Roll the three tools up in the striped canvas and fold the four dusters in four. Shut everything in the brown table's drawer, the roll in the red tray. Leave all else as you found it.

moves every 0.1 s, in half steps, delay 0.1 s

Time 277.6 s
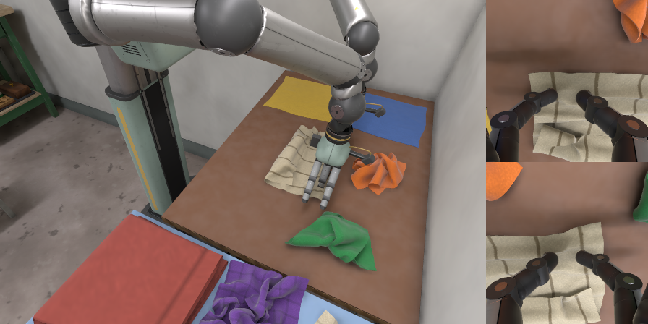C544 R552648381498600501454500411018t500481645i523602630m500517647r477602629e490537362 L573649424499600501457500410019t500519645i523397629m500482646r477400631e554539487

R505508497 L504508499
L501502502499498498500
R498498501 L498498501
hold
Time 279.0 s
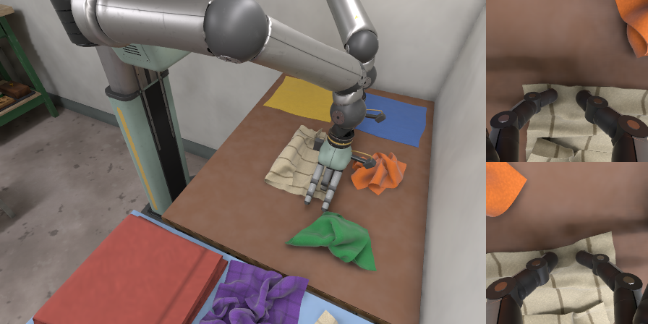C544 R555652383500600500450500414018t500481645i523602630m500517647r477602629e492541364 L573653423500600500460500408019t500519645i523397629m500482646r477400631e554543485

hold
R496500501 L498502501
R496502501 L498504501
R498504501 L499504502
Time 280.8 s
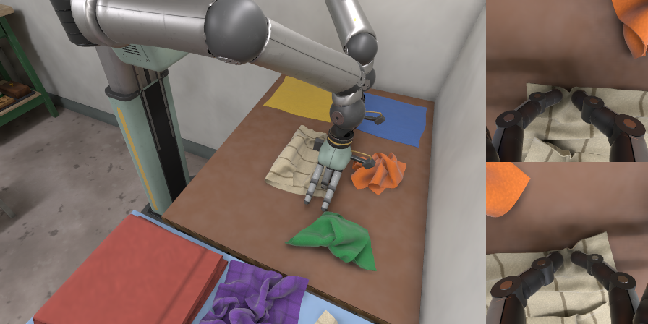C544 R555653384500600500449500414006t500488645i523602630m500511647r477602629e493543365 L573654422500600500460500408008t500514644i523397629m500488646r477400632e554544484

Rt500505500m500494500 L496504499t500497501m500504501
Rt500505500m500494499 Lt500497501m500505500
R498504501t500504500m500494499 L496504501t500496500m500505500
R498504501t500502499m500496498 Lt500495500m500505500
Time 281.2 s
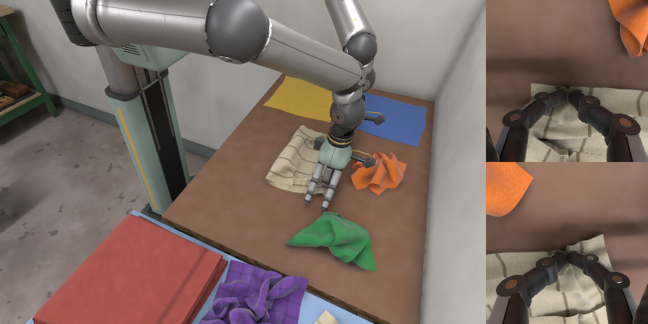C544 R556653384500600500449500414000t500491645i523602630m500507647r477602629e493543366 L573654421500600500460500408000t500510645i523397629m500493647r477400632e554544483

Rt500508497i500499501m500486494r500497502 Lt500495500m500505500
Rt500514493i500496504m500477488r500494505 Lt500499500m500504500
Rt500516491i500492506m500474485r500494505 Lt500494497i500502501m500510495r500498498
Rt500515492i500492506r500494505 Lt500487494i500506505m500519490r500501501
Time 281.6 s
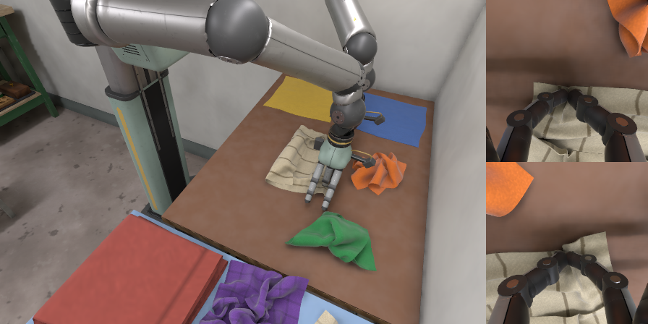C544 R556653384500600500449500414000t500493644i523600632m500503646r477599632e493543366 L573654421500600500460500408000t500509646i523398629m500495648r477400632e554544483

Ri500494505r500494505 Lt500482491i500506505m500526485r500504504
Ri500493504m500477487r500493505 L497504503i500506505r500506505
Ri500493504r500493504 Li500506505m500524486r500507505
Ri500494504r500493504 Li500507505r500507505
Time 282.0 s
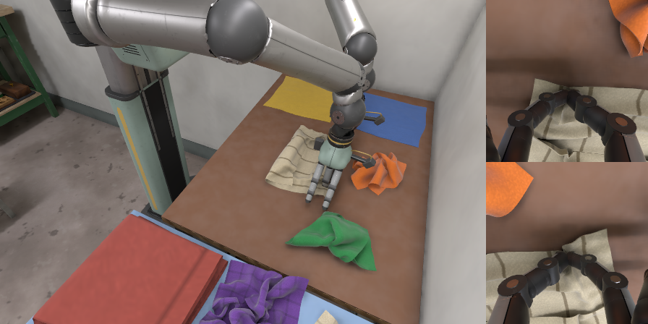C544 R556653384500600500449500414000t500494644i523591639m500505646r477591638e493543366 L573654421500600500460500408000t500507645i523404634m500497647r477405636e554544483

Ri500493504r500493504 Li500507504
R496498501500498500500i500493504r500493504 L498500501i500507504r500505503
R498490499500496500500i500495503r500493504 L501492502500502500500i500507504
R498478499500496500500i500496502 L501480502500506500500i500507504r500504502
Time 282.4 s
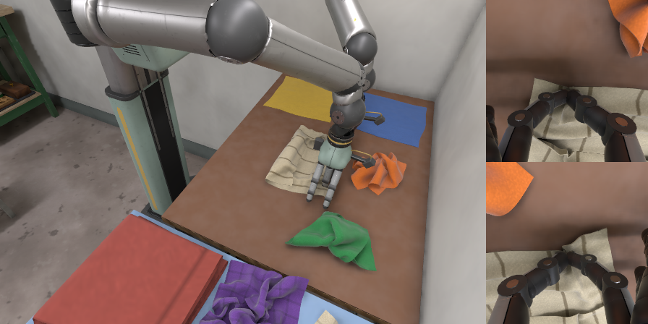C544 R555653384500600500450500414000t500493644i523583643m500505647r477583643e493543366 L573654421500600500460500408000t500507645i523412640m500496647r477412640e554544483

R496466499498494501500i500497501r500496501 L500468500500510500500i500507504r500504502
R494458500498492499500i500498501m500476486r500498501 L498460501499510498500i500507503r500504502
R492458502497494495500i500498501r500498501 L493458504498506494500i500505503r500504502
R489460505496498491500i500498501 L489460507496502491500r500504502
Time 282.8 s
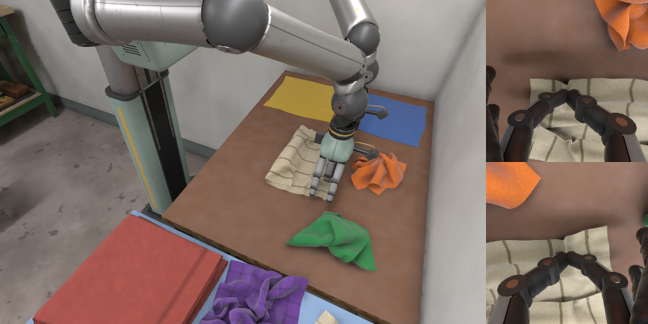C544 R555645384501600499454500411000t500493644i523580644m500505647r477579645e492538364 L573647421501600499454500411000t500507645i523420644m500496647r477416643e554540485

R486462508495500489500r500499500 L486462508493500489500r500504502
R482464509493500487500i500499500 L482462509493500487500t500487494i500501500m500520489
R478466512493500487500t500513494i500498501m500478488r500498500 L478466512495500487500i500499499r500501500
R477466514495500487500t500506497i500494502m500488494r500493503 L476468512495500487500t500488494i500497498m500519489r500499499
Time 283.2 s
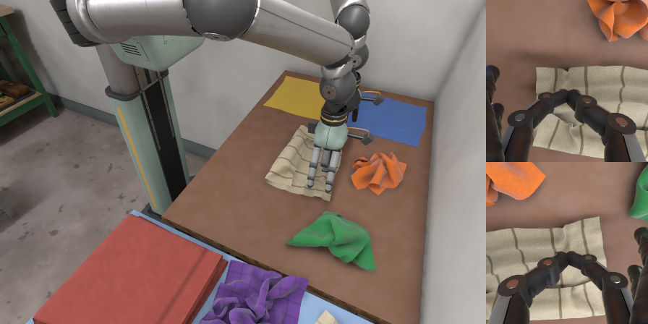C544 R552638385510599494454499411000t500493644i523578645m500505647r477577645e488531360 L570639423510599495454500411000t500507645i523422645m500496647r477420645e555533492

R474468513495500489500t500500499i500496501m500496498r500496502 L472468513493500487500t500492496i500503501m500513493r500503501
R471472514493500489500t500500499i500504498m500497498r500505498 L471470514493500489500t500497498i500507503m500505497r500506503
R469472516493500487500i500511495r500511495 L471474516495500489500t500499499i500498499m500503498r500499499
R471476516495500489500i500513494r500513494 L472476513495500489500i500491496r500492496
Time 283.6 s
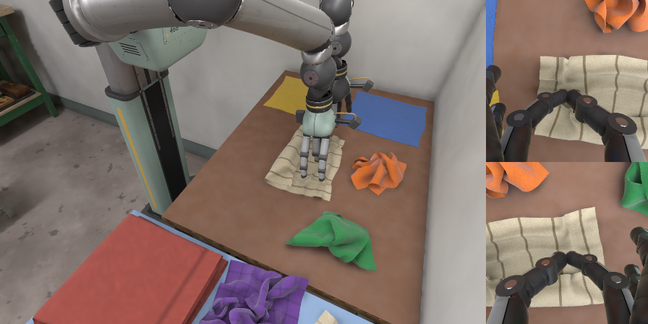C544 R547631388519598490454500411000t500491644i523576646m500506647r477576646e483525356 L565632426519598490454500411000t500508645i523425646m500495647r477424646e555528498

R476482510496500493500i500510495r500510495 L476482512496500491500i500488494r500489494
R484490508497500497500i500507496r500507496 L484488508i500490495r500490495
L491494504499500498500i500494496
Ri500503498r500503498 Li500496497r500496498
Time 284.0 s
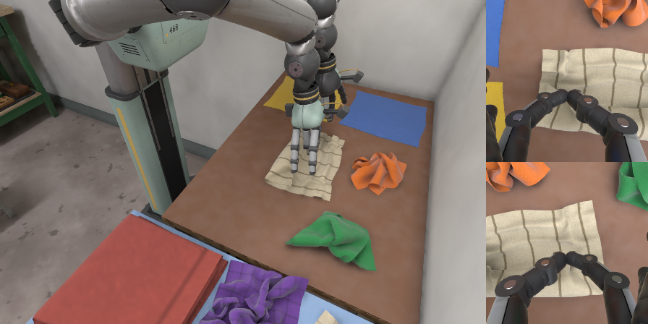C544 R543628391524596487454500411000t500491644i523588640m500506646r477588640e481522354 L561629428524596488454500411000t500509645i523413641m500494647r477413640e555526501

Rt500501499
Li500498499r500499499
hold
L498500501t500499499r500499499
R503506495501498502500t500498500i500503498m500501500r500503498 L506506498501500504500t500502499i500498499m500499499r500497498
R512516489504498507500t500490501i500508495m500511501r500508494 L514516496504498507500t500511500i500493495m500489500r500492495
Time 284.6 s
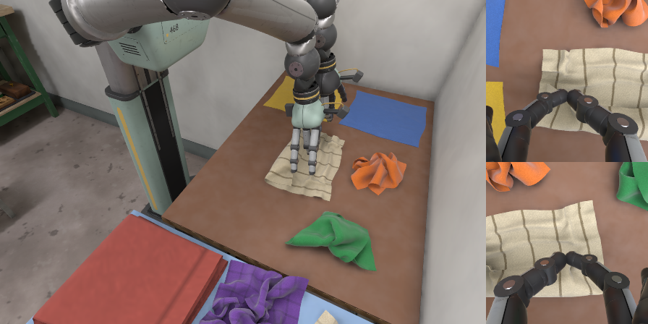C544 R543628391524596487454499411000t500491644i523590639m500505646r477590639e481522354 L561629428524596488454500411000t500509645i523409638m500494647r477410638e555526501

R523530484507498513500t500484501i500511492m500519501r500511491 L525530493505496513500t500517500i500489492m500481500r500490493
R527542478508496516500t500484500i500509492r500510492 L533540491508496516500t500516500i500490492m500482500r500490492
R527548476509496518500t500490500 L533548491509496518500t500511500
R526550479509498518500i500503497r500503498 L529552492509496518500t500505500m500495500
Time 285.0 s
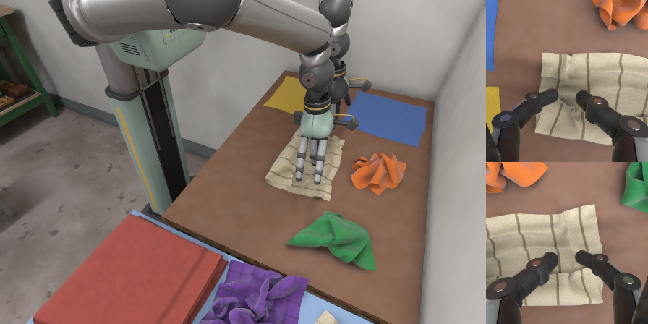C544 R547634387515598492456499410023t500479645i523600632m500520647r477599632e484527356 L566635426516598492456500410023t500521645i523399631m500480647r477400632e556530498

R522552482508498514500i500502498 L525554493508496514500i500497497m500499500
R521554484507500511500m500500499 L523554494505496511500r500497497
R515548486504500509500 L515546496504496509500t500499500m500501500
R508536492504500507500 L510534497504496507500
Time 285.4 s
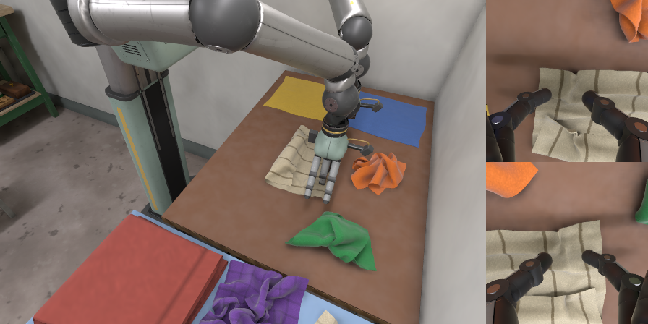C544 R553646383503600498457500410032t500474645i523598633m500524647r477602629e490537361 L572648425504600498459500409033t500526645i523400631m500475647r477400631e555539490

R503518497t500501500i500502498m500499500 L504518499
Lm500501500
hold
Ri500502498 L498496501500500500500
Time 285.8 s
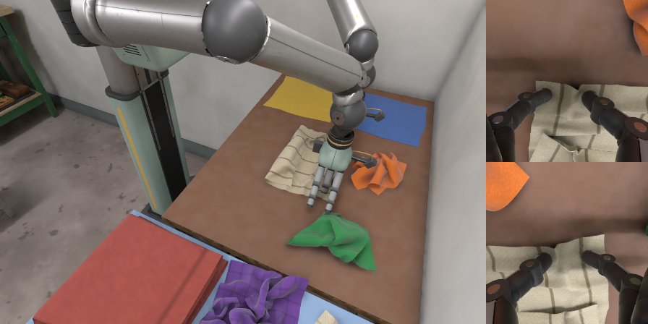C544 R554652382500600500457500410031t500475645i523597634m500523647r477602629e492541363 L573653424500600500460500408031t500525645i523399631m500476647r477400631e555543487

L498498501
Ri500504497
R498500501 L498500501
R496502501 L498502501
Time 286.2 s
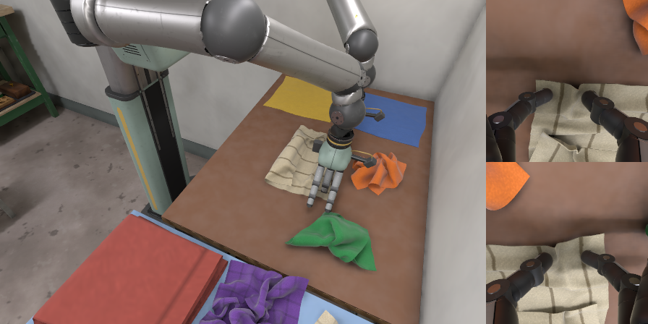C544 R554651382500600500457500410030t500475645i523595635m500523647r477602629e492541363 L573653424500600500460500408031t500525645i523399631m500477646r477400631e555543487

R496504501i500504497 L496504501
R498504501i500504496 L496504501
R498504501 L498504501
R498504501 L499504502
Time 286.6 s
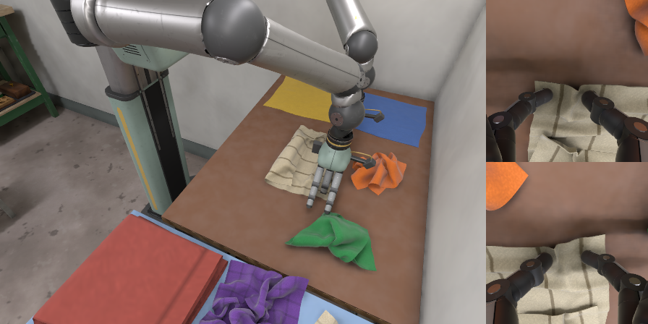C544 R554652382500600500457500410030t500475645i523600631m500523647r477602629e492542363 L573654424500600500460500408031t500525645i523399631m500477646r477400631e555544486

R498504501 L499504502
R498504501
hold
Rt500500501 Lt500499501
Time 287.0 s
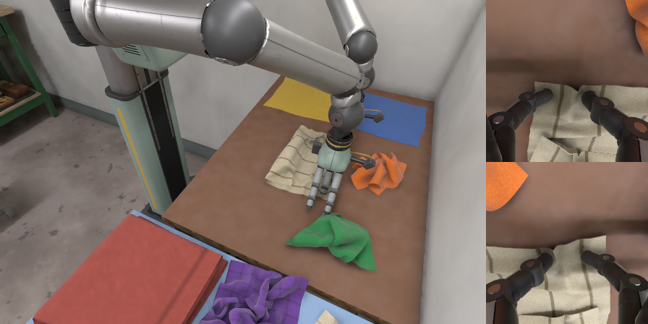C544 R554653382500600500457500410030t500476645i523603629m500523647r477602629e492542363 L573654424500600500460500408030t500525645i523399631m500477646r477400631e555544486

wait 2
Rm500499500 Li500498498r500498498
R498504501t500504500m500496500 L498504501t500496500m500504500
R499504502t500505500m500495500 L496504499t500495500
R499504504m500495500 L495504497t500495500m500505500
R499504504t500505500m500495500 L495504497t500495500m500505500
R501504504t500504500m500495500 L495504497t500495500
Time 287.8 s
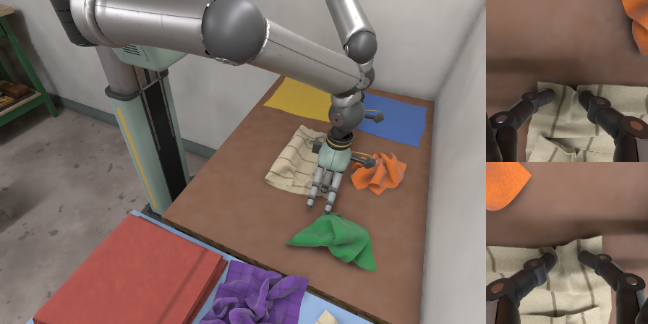C544 R555653383501600500457501410022t500479645i523603629m500519647r477602629e492542364 L573654423500600500460500408023t500521645i523400632m500480646r477401632e555544486

R501504504t500504500m500495500 L495504497t500495500m500504500
R499502504t500504500m500495500 L495502497t500495500m500504500
R499504504m500495500 L496504499t500496500m500504500
R499504504t500503501m500495500 L496504499t500496500m500504500
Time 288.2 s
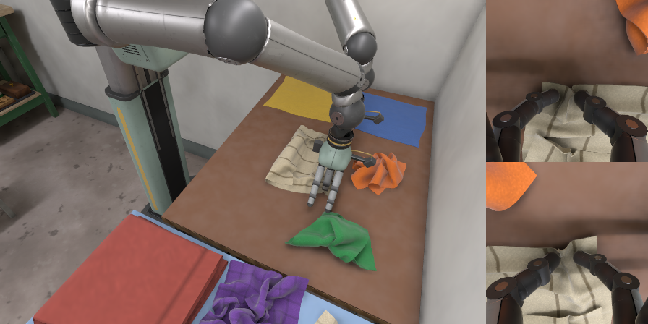C544 R555653384500600500457500410012t500484644i523603629m500514647r477602629e493542365 L572654422500600500460500408014t500516645i523400632m500485646r477401632e554544485

R499502504t500503501m500495500 L496504499t500496500m500504500
Rt500503501m500495500 L498502499t500496500m500504500
R498504501t500504500m500495500 Lt500496500m500504500
R498504501t500504500m500495500 L499504502t500496500m500504500
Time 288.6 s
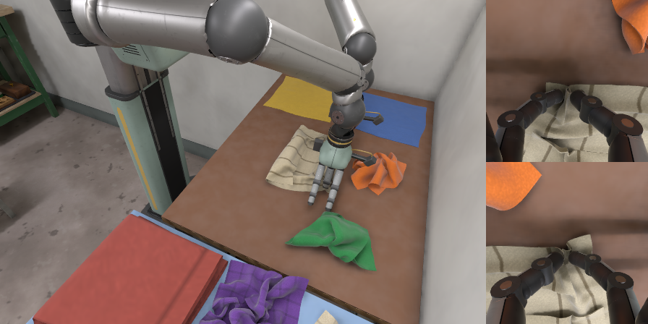C544 R556653384500600500457500410003t500487645i523603629m500509647r477602629e493543366 L572654421500600500460500408005t500512644i523400632m500489646r477401632e554545484

Rt500504500m500495500 Lt500496500m500504500
Rt500499500m500494499 Lt500501500m500504500
Rt500503499m500494498 Lm500505500
Rt500510496i500497503m500485493r500496503 Lm500506500
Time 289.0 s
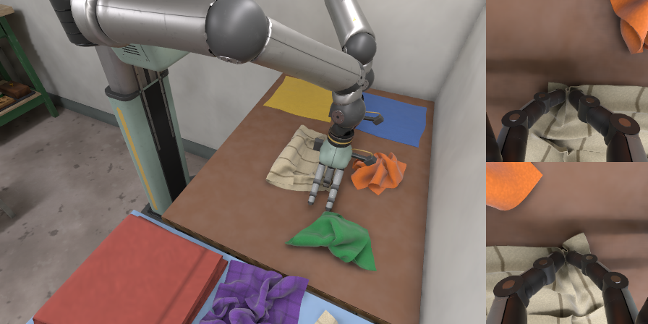C544 R556653384500600500457500410001t500488645i523603629m500506648r477602629e493543366 L572654421500600500460500408002t500511645i523400632m500492647r477401632e554545484

R498504501t500516493i500494505m500478487r500494505 L499504502m500501500
Rt500518492i500494505m500475485r500494505 Lt500493498i500498498m500508496r500498498
Ri500494505r500494505 Lt500487495i500501501m500517491r500501501
Ri500494505r500494505 Lt500482492i500505504m500524486r500504503
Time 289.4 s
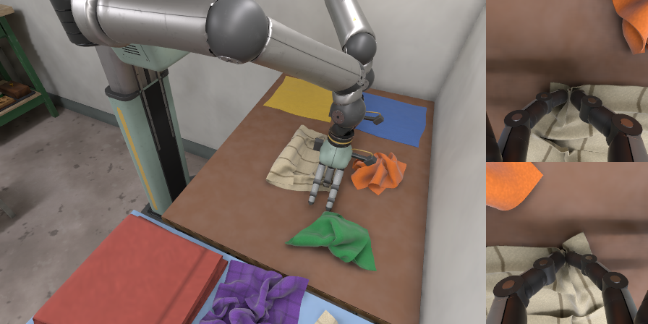C544 R556653385500600500457500410000t500489645i523597633m500505647r477597634e493543366 L572654422500600500460500408001t500512645i523400632m500494647r477401632e554545484

Ri500493505r500493505 Li500506505r500506505
Ri500493505r500493504 Li500507505r500507505
Ri500493504 Li500506504r500507505
Ri500493504r500495503 Li500505503
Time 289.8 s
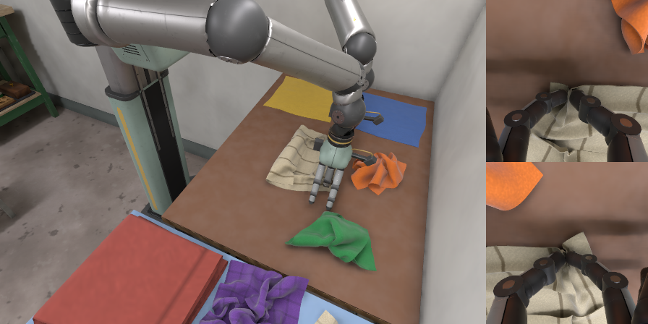C544 R556653385500600500457500410000t500489645i523590639m500505647r477588640e493543366 L572654422500600500460500408000t500511645i523407637m500494646r477407637e554545484

R496502499i500493504r500493504 L499502502i500506504r500505503
R496500499i500493504r500493504 L499500502500502500500i500506504
R495496497 L501496502i500506503r500504502
R495490497498502501500r500497501 L502490501502504499500i500503501r500504502
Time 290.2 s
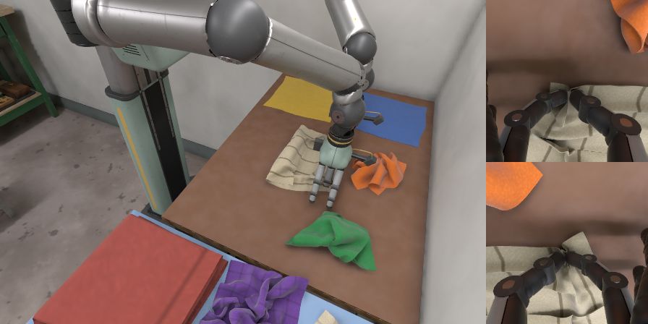C544 R556653385500600500457500410000t500489645i523582643m500505647r477582644e493542366 L572654422500600500460500409000t500512645i523414642m500494646r477413641e554544484

R496484499498504501500r500497501 L502484499502506499500i500501501r500504502
R496482499500504500500i500499500 L498480501500508500500i500504502r500504502
R494482500500504500500r500498501 L498482501500506500500i500503502r500504502
R494482502i500499500 L498482501499504498500i500499499
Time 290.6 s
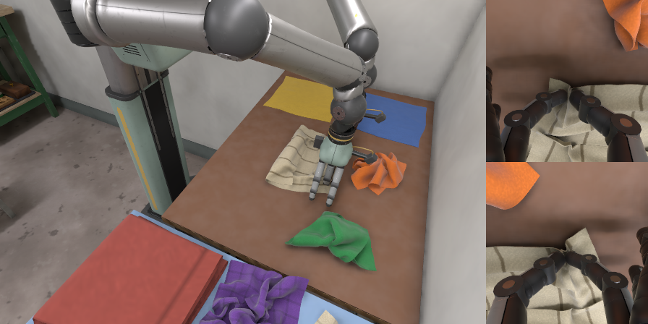C544 R555650384500600500455500411000t500489645i523580645m500505647r477579645e493541365 L573651422500600500455500410000t500512645i523418644m500494646r477418643e554542484

R496480501499502498500i500498501 L498480501497504497500i500499499r500503501
R496480501497502497500 L497480503497502497500
R496480501 L497480503i500502501r500502501
R496486501499500498500 L497484503499500498500i500503501
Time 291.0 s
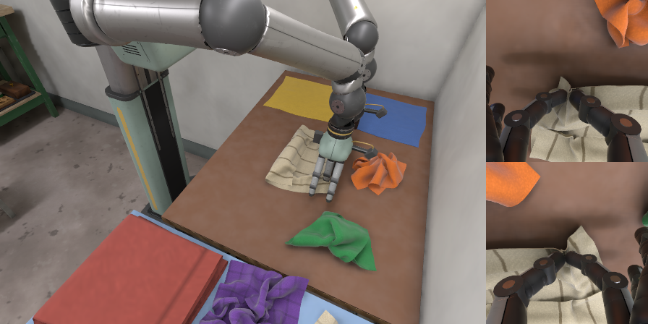C544 R555646384501600498454499411000t500489645i523578645m500505647r477578645e492538363 L572647422502600499454500411000t500511645i523418643m500494646r477421645e554540486

R496488501499500498500 L496488501
L496496501499500498500r500501500
Li500502501
hold
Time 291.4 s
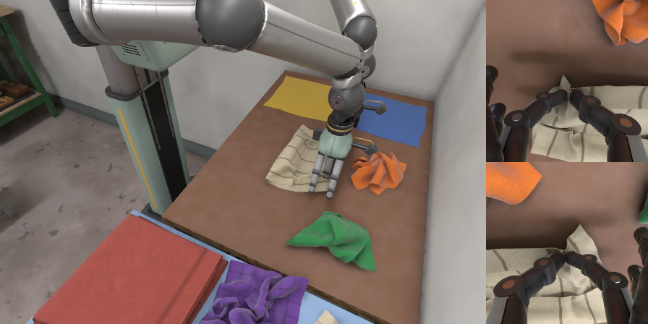C544 R554644384502600498454499411000t500489645i523578645m500505647r477578645e491536363 L572645422503600499454500411000t500511645i523421644m500494646r477422645e554538487

hold
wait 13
R498490499499500498500 L498490501499500498500
R499482498499500496500 L500480500499500496500
R499472498497500495500 L501470502497500495500
